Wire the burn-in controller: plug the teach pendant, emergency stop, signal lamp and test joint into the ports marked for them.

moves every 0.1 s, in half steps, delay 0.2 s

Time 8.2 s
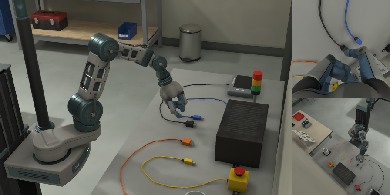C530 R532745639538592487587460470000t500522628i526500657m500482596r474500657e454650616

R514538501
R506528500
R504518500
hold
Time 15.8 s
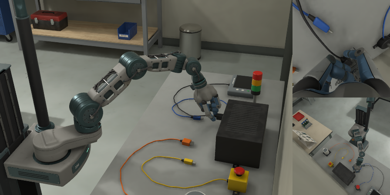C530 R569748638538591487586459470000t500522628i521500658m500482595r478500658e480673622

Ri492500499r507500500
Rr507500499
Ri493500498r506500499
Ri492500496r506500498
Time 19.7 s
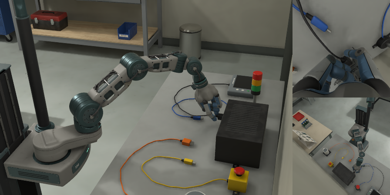C530 R570748638538591487586459470000t500522628i524500658m500482595r476500658e480674622

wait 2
R490472497500500502500
R477448489502500504500
R458446463502500504500
R446460433500502504500
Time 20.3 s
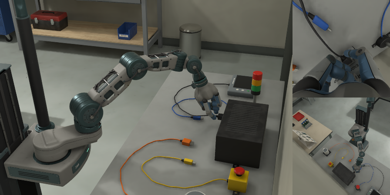C530 R569744638538592487587460470000t500522628i524500658m500482595r476500657e480673622

R441478413500502506500
R440492408502504506500
R440500404
R440500404502504504500
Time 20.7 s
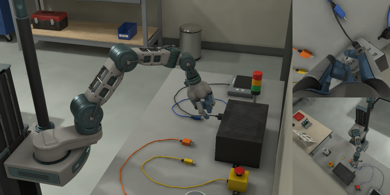C530 R558737623535593487587462469000t500522628i524500658m500482595r476500657e471659612

R440500404
R440500404500504502500
R440502404
R440504404498504500500
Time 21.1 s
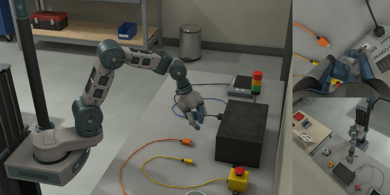C530 R546737603534593488587464467000t500522628i524500658m500482595r476500657e461649598

R442508405
R446510411498504498500
R456510429
R467508448498504498500
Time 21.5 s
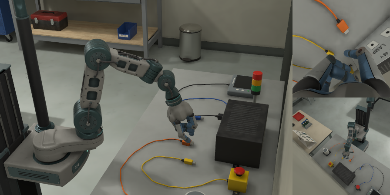C530 R534738583535593486586463465000t500522628i524500658m500482595r476500657e450644587

R482504471
hold
R500500498
R500500500
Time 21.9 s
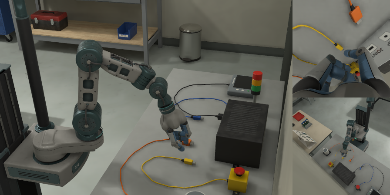C530 R528740573536592484585461464000t500522628i524500658m500482595r476500657e443643582

hold
R502510500
R504528498
R506546498
R506554498
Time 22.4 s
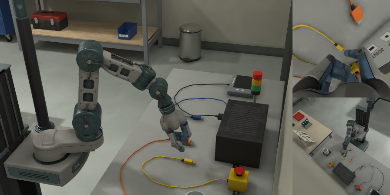C530 R529741573536592484585461464000t500522628i524500658m500482595r476500657e444643582

R506554498
R504548498
R504538498
R502528498
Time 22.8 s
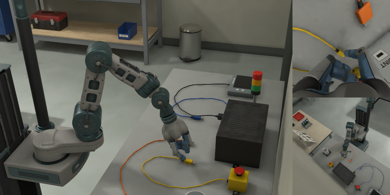C530 R530752572535592484585461464000t500522628i524500658m500482595r476500657e451645583

R502518498
hold
hold
hold
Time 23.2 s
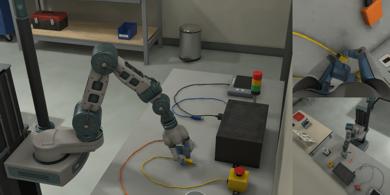C530 R531758572535592484585461464000t500522628i524500658m500482595r476500657e456646583

hold
Ri494500501r506500501
hold
Ri494500501r506500501
Ri493500500r507500500
Ri493500499r507500499
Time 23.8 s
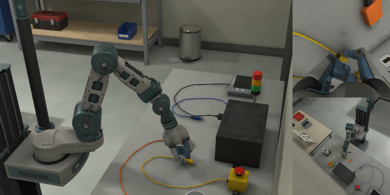C530 R531757572536592484585461464000t500522628i521500658m500482595r480500658e457646583

Ri491500498r508500499
Ri490500497r509500498
Ri489500496r510500497
R500502500i487500495r512500495
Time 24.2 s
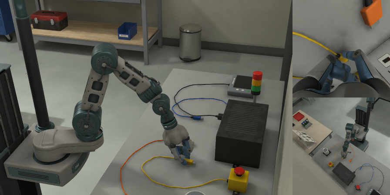C530 R531757572536592484585461464000t500522628i517500659m500482595r484500659e457646583

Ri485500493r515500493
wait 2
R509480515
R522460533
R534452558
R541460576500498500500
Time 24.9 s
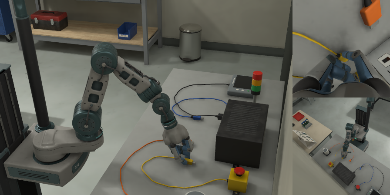C530 R531756573536592484585461464000t500522628i516500660m500482595r484500660e456646583

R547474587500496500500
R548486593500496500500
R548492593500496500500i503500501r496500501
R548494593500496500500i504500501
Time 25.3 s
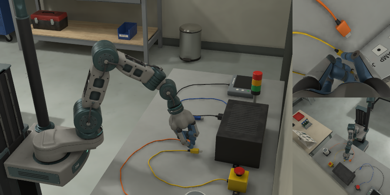C530 R538748585536592485585461464000t500522628i512500658m500482595r489500658e457647590

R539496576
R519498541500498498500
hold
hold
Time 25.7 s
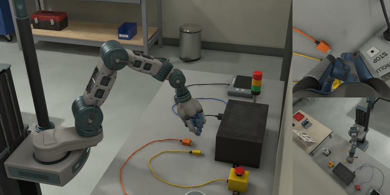C530 R548746607535592486586462467000t500522628i511500657m500482595r489500657e464652601

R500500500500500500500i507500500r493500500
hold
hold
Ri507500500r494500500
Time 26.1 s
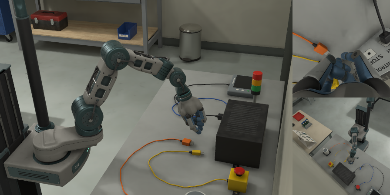C530 R548746608536592486586461467000t500522628i513500657m500482595r488500657e464652601

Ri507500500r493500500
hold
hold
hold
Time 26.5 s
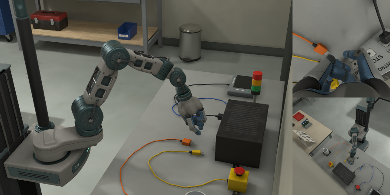C530 R548746608536592486586461467000t500522628i521500657m500482595r480500657e464652602

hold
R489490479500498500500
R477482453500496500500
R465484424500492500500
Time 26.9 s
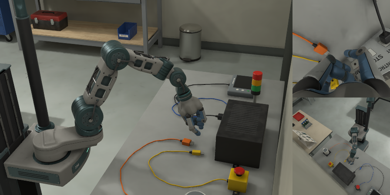C530 R548746608536592486586461467000t500522628i524500657m500482595r476500657e464652602

R459494412500490500500
R461500420502490498500
R470500438502490498500
R484500465500492500500
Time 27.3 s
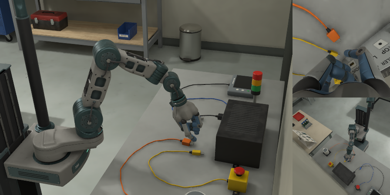C530 R541744592538592488588460472000t500522628i524500657m500482595r476500657e457647592

hold
hold
hold
hold
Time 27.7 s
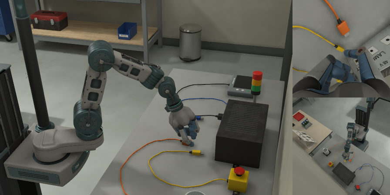C530 R538744586539592490589460476000t500522628i524500657m500482595r476500657e453645586

R502522498500496500500
R504544498500492500500
R506554496500490500500
R506550498500488500500
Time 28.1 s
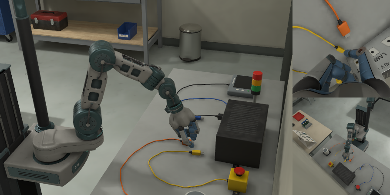C530 R539747586539592490589460478000t500522628i524500657m500482595r476500657e454646586

R504540498
R502528498502496500500
R500514500500498500500
hold
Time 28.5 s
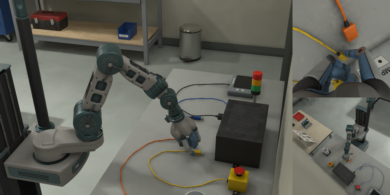C530 R540756586539592493590460484000t500522628i524500657m500482595r476500657e461648585

hold
hold
R500500498
hold
Ri494500501r506500501
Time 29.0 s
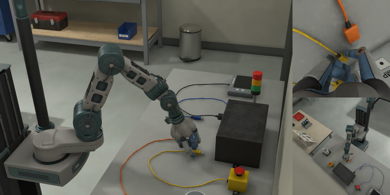C530 R540758585539592493590460484000t500522628i524500657m500482595r476500657e462649585

hold
Ri494500501r506500501
Ri493500500r507500500
Ri492500499r508500499
Ri492500499
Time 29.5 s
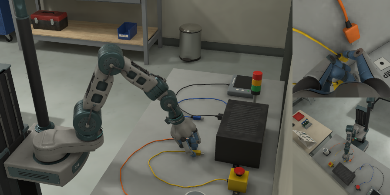C530 R540758585539592493590460484000t500522628i519500658m500482595r481500659e462649585

Ri491500498r510500497
Ri490500497r511500496
Ri487500495r513500495
Ri485500493r515500493
hold
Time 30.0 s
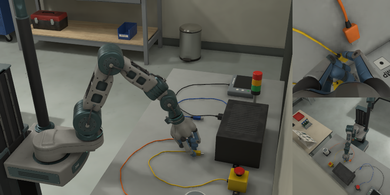C530 R540757585539592493590460484000t500522628i516500660m500482595r484500660e462649585

hold
R507480512
R516460527
R527452550500504500500
R532458570500508500500
R537470584500510500500
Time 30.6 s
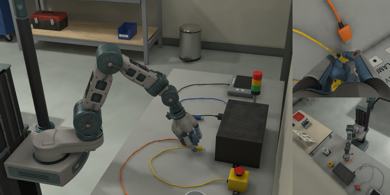C530 R542752589539592493590460484000t500522628i516500660m500482595r484500660e460648586

R537482588500510500500
R539490588500510500500
R539494586500510498500
R543494576500510498500
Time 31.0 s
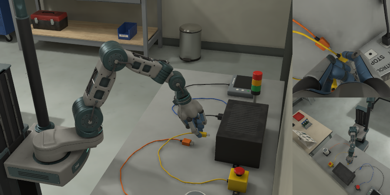C530 R549747606538592490589461477000t500522628i516500660m500482595r484500660e463650596

R546494559500510498500
R544498533500508500500
R539502512500506500500
R524500497
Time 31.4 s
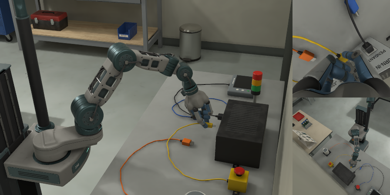C530 R558745621537592488587461471000t500522628i516500660m500482595r484500660e470657608

R508500498500500498500
hold
hold
hold
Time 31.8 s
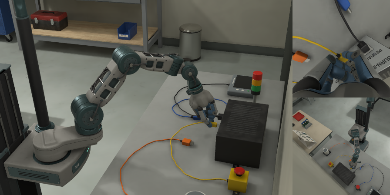C530 R562746622537592487587461469000t500522628i516500660m500482595r484500660e474661610

R508500498
R514498497502498500500
R516500495
R514500493502500500500
R512500495
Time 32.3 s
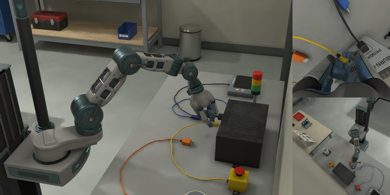C530 R563746622537592487587461470000t500522628i516500660m500482595r484500660e475662610

R514498495
R512498495
R512498495
R510500493
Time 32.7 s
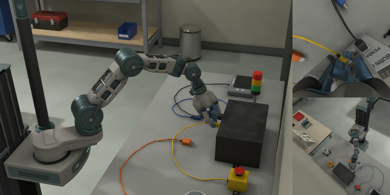C530 R566746621537592488587461470000t500522628i516500660m500482595r484500660e477663609

hold
hold
R504500498
hold
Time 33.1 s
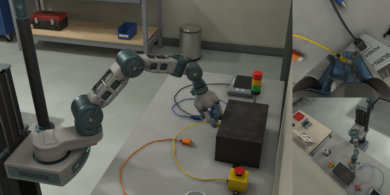C530 R567746620537592488587461470000t500522628i516500660m500482595r484500660e478664609

Ri507500500r493500500
hold
hold
Ri505500500r495500500
Ri501500499r499500499
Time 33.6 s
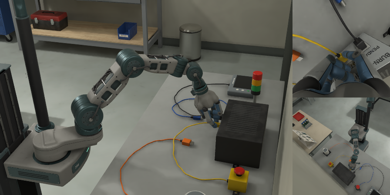C530 R568746620537592488587461469000t500522628i519500660m500482595r481500660e478664609

Ri500500498r500500498
Ri499500498r501500498
hold
hold
hold
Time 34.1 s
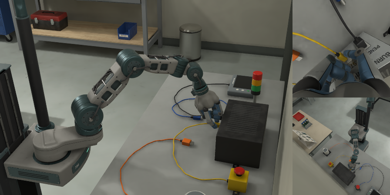C530 R568746620537592488587461469000t500522628i522500658m500482595r478500658e478664609

R490504503
R482508505498500500500
R476510507
R478508507
R486506505
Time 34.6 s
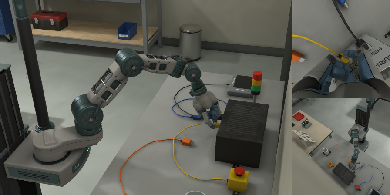C530 R565747621537592488587461470000t500522628i522500658m500482595r478500658e477663609

hold
hold
hold
Ri494500500r506500500
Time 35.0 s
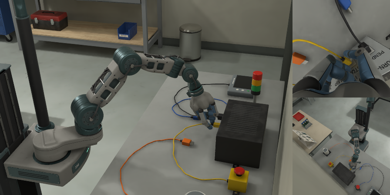C530 R563748621538592487587460470000t500522628i522500658m500482595r478500658e475662610

hold
Ri494500500r506500500
Ri493500500r507500500
Ri493500500r507500500
hold
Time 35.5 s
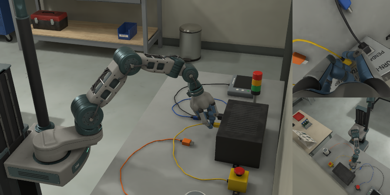C530 R563748621537592487587461470000t500522628i516500658m500482595r484500658e475662610

Ri495500499r504500499
Ri493500498r506500498
Ri490500496r509500497
Ri488500494r510500496
Ri487500493r512500495
Rr513500494
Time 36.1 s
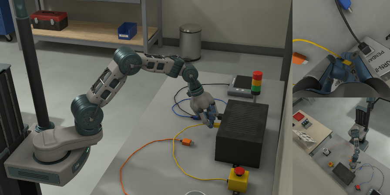C530 R563748621537592487587461470000t500522628i512500659m500482595r488500659e475662610

Rr514500493
R502500498
R508498498
R514496497
R520496495
R521498491500502498500
R523498489i497500498r502500498
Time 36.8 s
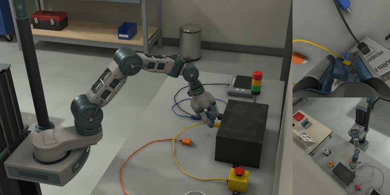C530 R564747622537592488587461470000t500522628i512500659m500482595r489500659e476663610

R525498488i495500497r503500497
R527498484i494500496
R521502487i493500496r507500496
Ri492500495r511500495
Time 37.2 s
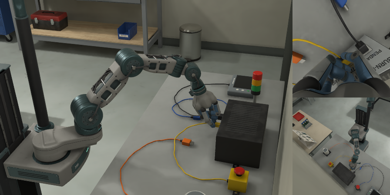C530 R566747621536592487587462470000t500522628i511500658m500482595r487500659e477664610

R513500491i491500495r512500495
R506500494
R498500498
R494500500
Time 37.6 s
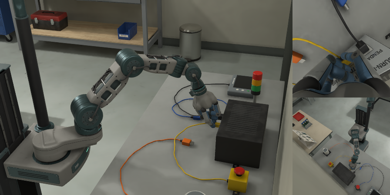C530 R566747621537592487587461470000t500522628i511500657m500482595r488500658e478665610

R492500502i495500500r504500499
Ri493500499r506500498
R496500502i493500499r507500497
R498502502i489500496r509500496
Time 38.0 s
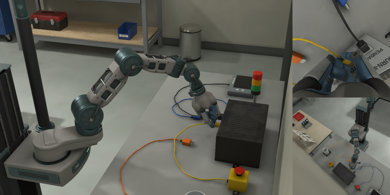C530 R565747621538592487586460469000t500522628i513500659m500482595r488500658e476663609

R498502502i487500493r511500494
Ri488500494r512500494
Ri507500500r493500500
Ri507500500
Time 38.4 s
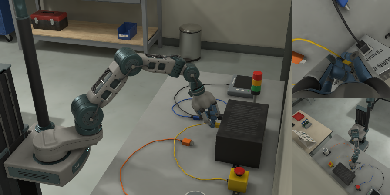C530 R565747621538592487586460469000t500522628i512500660m500482595r489500659e476663610

hold
Ri507500500r493500500
R502500496i507500500r494500500
Ri506500500r494500500
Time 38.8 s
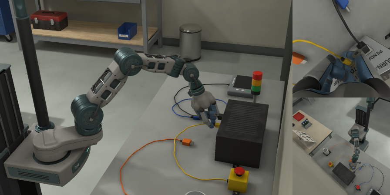C530 R564747622538592487587460469000t500522628i518500660m500482595r483500659e476663610

R500498498i504500499r496500499
Ri501500498
hold
hold
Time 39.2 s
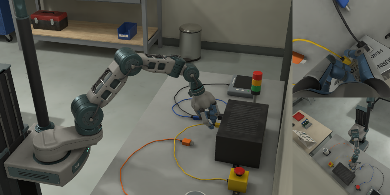C530 R564747621538592487586460469000t500522628i524500659m500482595r477500658e476663610

hold
R492478504500500504500
R483456515502500506500
R470448540502498504500
R460458563500496504500
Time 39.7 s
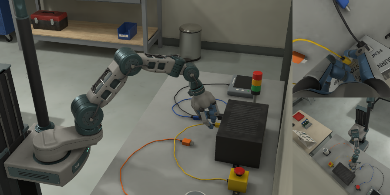C530 R564746622537592487587461469000t500522628i524500658m500482595r476500658e475662610

R455476583500494504500
R455492589500494500500
R455504589500494498500
R459510585498494496500
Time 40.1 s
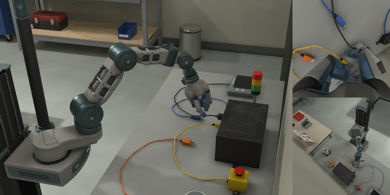C530 R556737633534593489589464471000t500522628i524500658m500482595r476500658e470659614

R466512570498494496500
R475512552498494494500
R486506525
R495502508
